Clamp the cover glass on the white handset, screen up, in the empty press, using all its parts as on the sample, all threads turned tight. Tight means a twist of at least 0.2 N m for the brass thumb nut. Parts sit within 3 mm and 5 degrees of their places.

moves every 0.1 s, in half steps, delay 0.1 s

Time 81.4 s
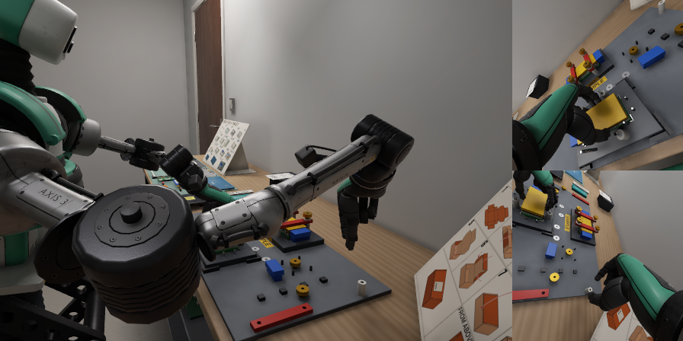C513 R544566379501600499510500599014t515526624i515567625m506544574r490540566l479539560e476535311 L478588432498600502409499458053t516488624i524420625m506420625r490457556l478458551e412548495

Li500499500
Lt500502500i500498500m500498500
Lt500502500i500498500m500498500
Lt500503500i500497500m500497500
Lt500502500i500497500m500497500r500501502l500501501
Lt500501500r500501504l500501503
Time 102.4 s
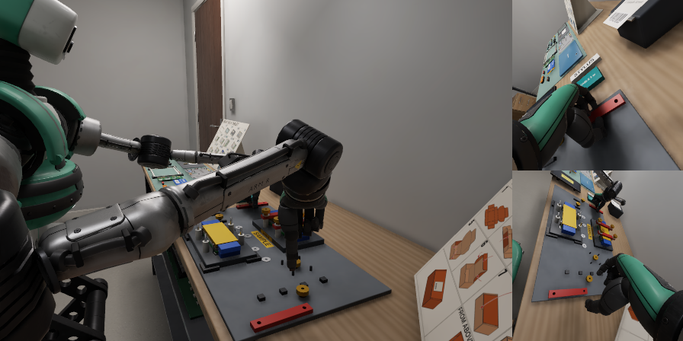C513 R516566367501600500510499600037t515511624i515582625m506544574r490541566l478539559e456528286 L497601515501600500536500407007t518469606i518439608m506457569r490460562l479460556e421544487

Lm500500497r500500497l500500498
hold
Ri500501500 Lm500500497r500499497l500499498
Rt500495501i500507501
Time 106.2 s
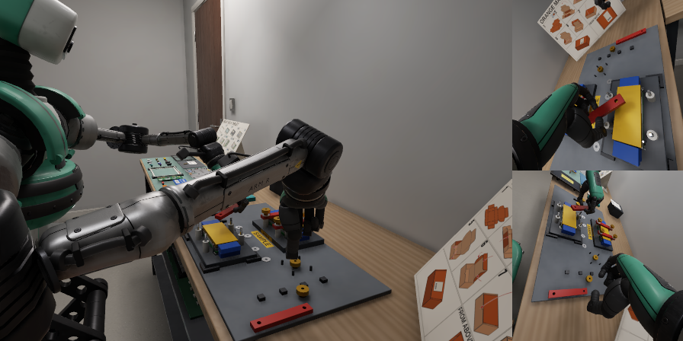C513 R516566367501600500510500600016t518525606i517569607m506544575r490540566l479539560e456528286 L484578441501600500421501561007t518469607i518438608m506455562r490458556l478458551e398537508

L490494436500568500500
L491504438500564500500
L492526451500548500500
L492542467500528500500
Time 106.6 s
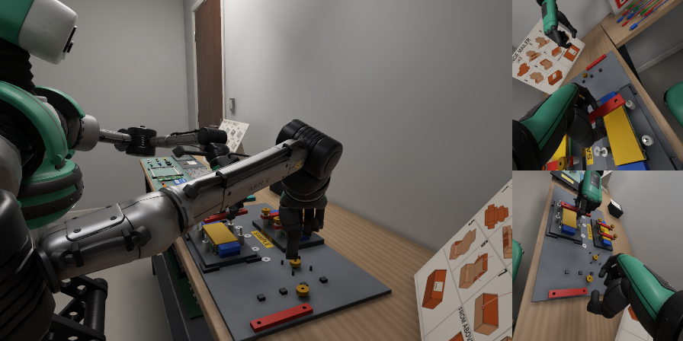C513 R516566367501600500510500600016t518525606i517569607m506544575r490540566l479539560e456528286 L482579429501600500454501589007t518469607i518438608m506455562r490458556l478458551e407540502

L495534484500512500500
hold
hold
hold
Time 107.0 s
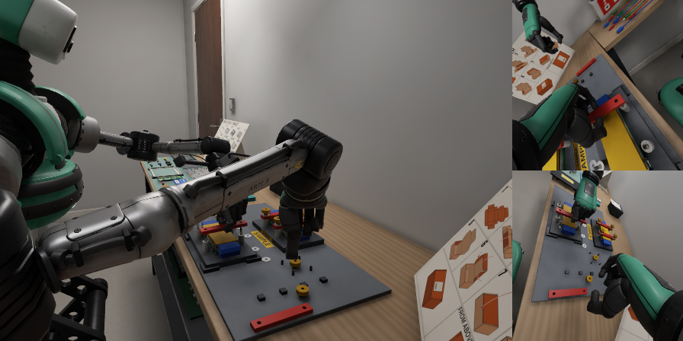C513 R516566367501600500510500600016t518525606i517569607m506544575r490540566l479539560e456528286 L481583427501600500459501591007t518469607i518438608m506455562r490458556l478458551e407542501

L499500498498500501500
L498502501
L498504501498502504500
L498506501
L500508500
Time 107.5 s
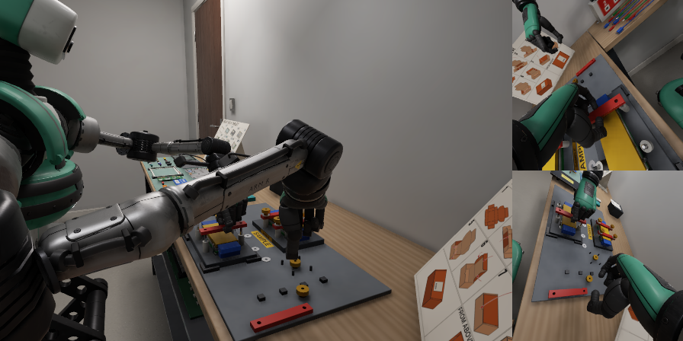C513 R516566367501600500510500600016t518525606i517569607m506544575r490540566l479539560e456528286 L481584427499600498460501591007t518469607i518438608m506455562r490458556l478458551e407543501

L500508500
L500508500
L500510500
L500510500
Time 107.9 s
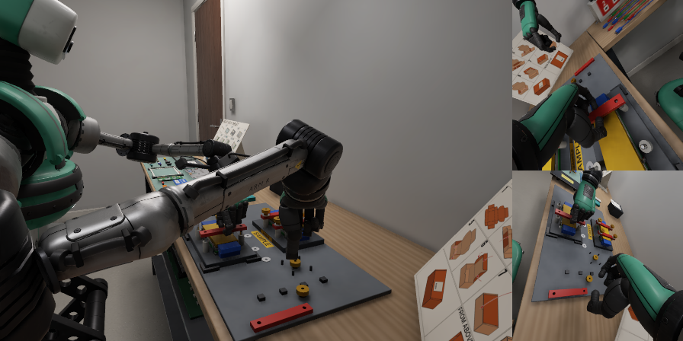C513 R516566367501600500510500600016t518525606i517569607m506544575r490540566l479539560e456528286 L481586427499600498460501591007t518469607i518438608m506455562r490458556l478458551e407543501

L500508500
L500508500
L500510500e499496503
L500510500
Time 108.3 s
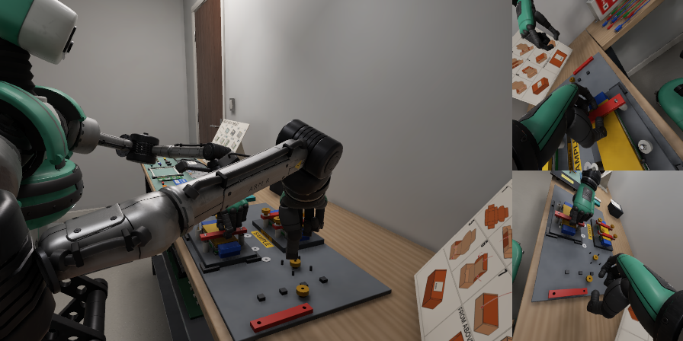C513 R516566367501600500510500600016t518525606i517569607m506544575r490540566l479539560e456528286 L481588427499600498460501591007t518469607i518438608m506455562r490458556l478458551e407544500

hold
hold
hold
Lt499498499i500503499
Lt499500500i500501500
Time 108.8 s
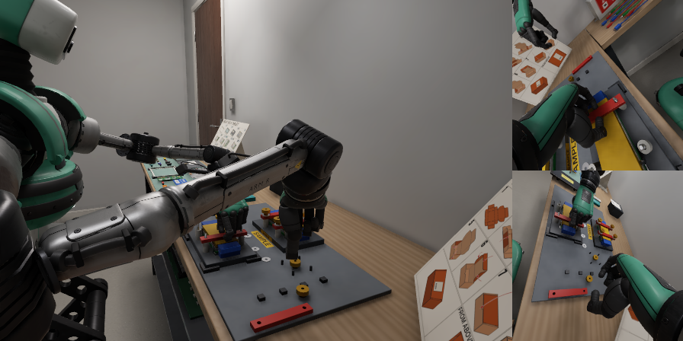C513 R516566367501600500510500600016t518525606i517569607m506544575r490540566l479539560e456528286 L481589427499600498460501591007t518469607i518438608m506455562r490458556l478458551e407544501

Lt500501500i500499500
Lt500502500i500498499
Lt500503500i500498499
Lt500504501i500497500
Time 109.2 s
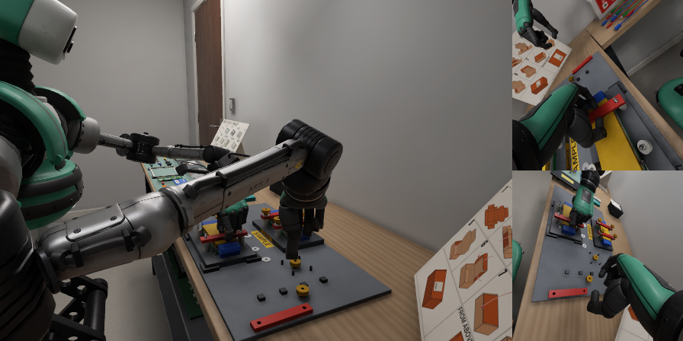C513 R516566367501600500510500600016t518525606i517569607m506544575r490540566l479539560e456528286 L481589427499600498460501591010t518471607i518436608m506455562r490458556l478458551e407544501

Lt500503500i500496500m500501502r500501501l500501501
Lm500501506r500503503
Lm500500507r500501506l501502505
Li499500500m500500506r500501505l501501504
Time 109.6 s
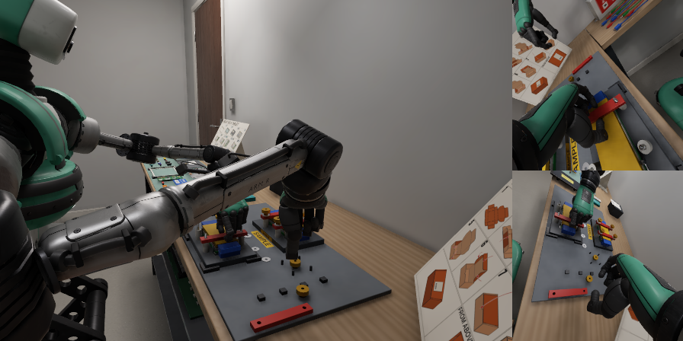C513 R516566367501600500510500600016t518525606i517569607m506544575r490540566l479539560e456528286 L481589427499600498460501591015t518474607i518433608m506456566r490460558l478459552e407543501

R497512499500492500500 L498482504m500500506l501502504
R496534500500478500500 L496448509r500500502l500500504
R494550501500468500500 L497428530500494500500r500500502
R494554501500464500500e515520517 L494430561500484500500m500500501r500500502l501500502
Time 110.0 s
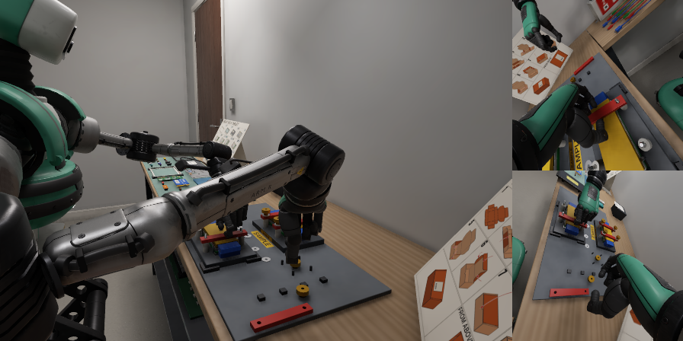C513 R516571367500600501500499600016t518525606i517569607m506544575r490540566l479539560e458531287 L481582428500600498459502591015t518474607i517433608m506456573r490460563l478461558e406540503

R494554501500462500500 L490446589500476500500r500500502l501500501
R494554501500464500500 L487464605500474500500m500500501r500500502
R494556501500464500500 L486480610500476500500
R496556500499464498500 L488484611500476500500
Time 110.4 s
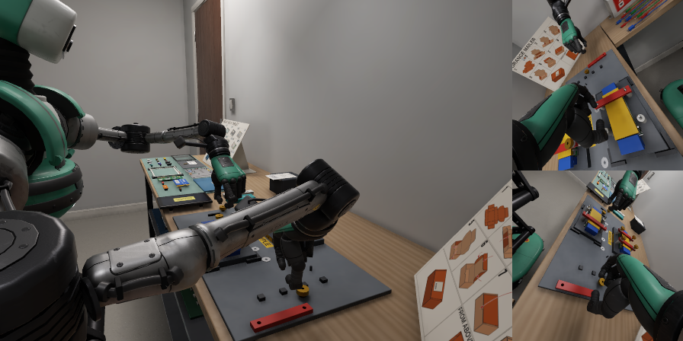C513 R514583367500600501473499596016t518525606i517569607m506544575r490540566l479539560e461536292 L479572448500600498444502583015t518474607i517433608m506456574r490460565l479461559e393536511

R498560501499472498500 L487484609500476500500
R500568500500486500500 L487482609500474500500e443476522
R500556500 L487482609500474500500
R497528499 L488482611500476500500
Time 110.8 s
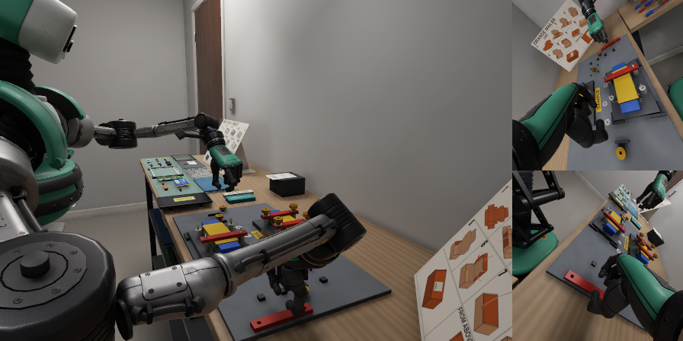C513 R514596367500600501457499590016t518525606i517569607m506544575r490540566l479539560e463542296 L477569471501600498430502572015t518474607i517433608m506456574r490460566l479461559e381532515

R500504500 L489484604500478500500
L489486592500478500500
R500498500 L492490565500484500500
hold
